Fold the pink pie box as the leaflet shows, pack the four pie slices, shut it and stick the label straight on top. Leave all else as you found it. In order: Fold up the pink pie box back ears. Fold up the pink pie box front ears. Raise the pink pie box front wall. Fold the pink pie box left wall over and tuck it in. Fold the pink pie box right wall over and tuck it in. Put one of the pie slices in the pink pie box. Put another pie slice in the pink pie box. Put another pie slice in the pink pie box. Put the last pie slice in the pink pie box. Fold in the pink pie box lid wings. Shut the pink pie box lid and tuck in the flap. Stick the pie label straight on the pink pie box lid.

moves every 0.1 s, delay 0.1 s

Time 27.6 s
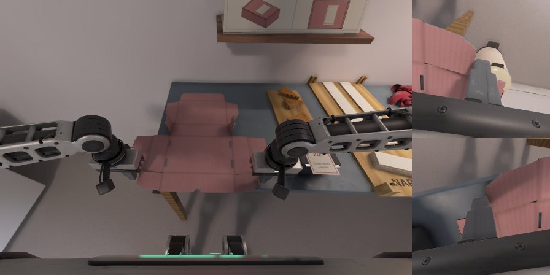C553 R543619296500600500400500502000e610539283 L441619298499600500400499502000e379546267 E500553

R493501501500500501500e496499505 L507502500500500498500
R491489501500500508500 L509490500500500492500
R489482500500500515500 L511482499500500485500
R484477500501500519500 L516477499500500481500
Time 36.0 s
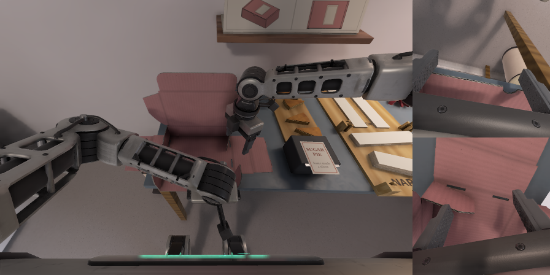C553 R525608325498600493548495412082e589532301 L504627285499599514400499499110e435566299 E500553

R502512497496500498500 L501499510
L500495507
R502511496 L500490507502499500500
L501486507505499500500
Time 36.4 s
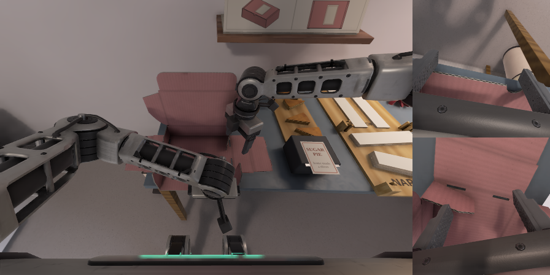C553 R525608325498600494547496412082e589532301 L504626288500599514400500500110e435566299 E500553

L502483509508499499500
L502482511511499499500
L502481515514499499500e509487507
L502482517516499499500
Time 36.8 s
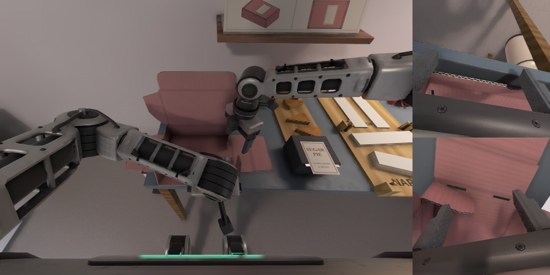C553 R525608326498600495547496412082e589532301 L504620290499597526400499500110e437563300 E500553

L503484519517499499500
L503488519516500500500
L503492519514500500500
L502496518513500499500
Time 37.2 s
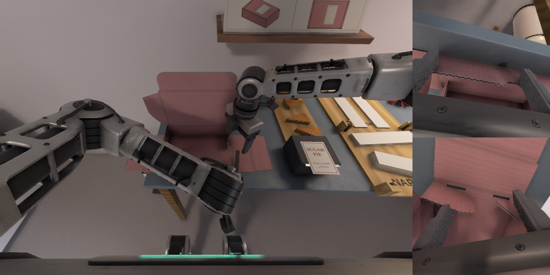C553 R525608326499600494547496412082e589532301 L505614297499588547400499499110e441559302 E500553

L502499517512500499500
L501499516510500499500
L501499511506500500500
L500499507503499500500
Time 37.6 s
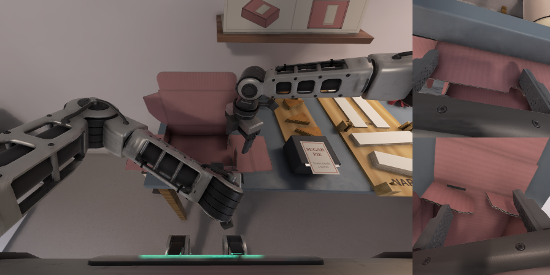C553 R525608326498600495547496412083e589532301 L506614302500581559400500500110e442558303 E500553

hold
R502511493 L499500504
hold
R500511492494505498500 L499500505
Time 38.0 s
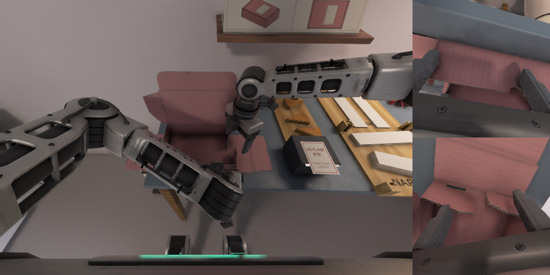C553 R525608326498600495547496412083e589532301 L506614302500580560400500501110e443558303 E500553

R498511492493513497500 L500500506
R497510491493517496500 L500500506
R497511491493519496500
R498511491495517497500
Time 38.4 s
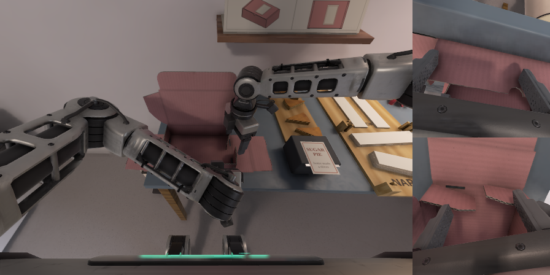C553 R523608325499600494530494405083e587533301 L506614303500580560400500501110e443558303 E500553

R499512492498513498500
R500512492500508498500
R502512492500504498500e498500501
R502514493499501499500 L499499501
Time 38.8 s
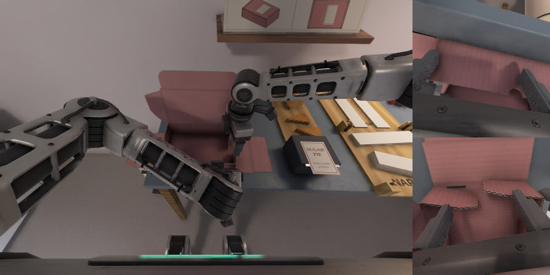C553 R521608324499600499514499401082e587533302 L506614303500580559400500501110e442558303 E500553

R502517493 L499499496
R502518493 L497489495495498500500e496496502
L493474497486499500500e484485506
L480471505483500500500e465479505
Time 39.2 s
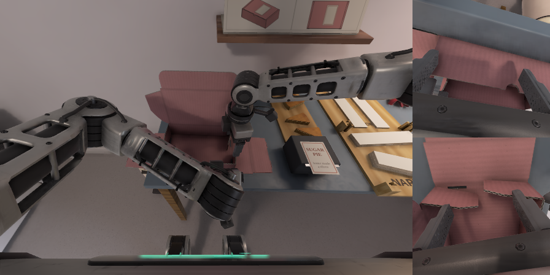C553 R521609324499600499514499401081e587532302 L505611301499583555400500499110e442558303 E500553

L465478512485501500500e449480499
L455487517488501500500e439481492
L451494519490501500500e438482485
L464497515493500500500e456487486
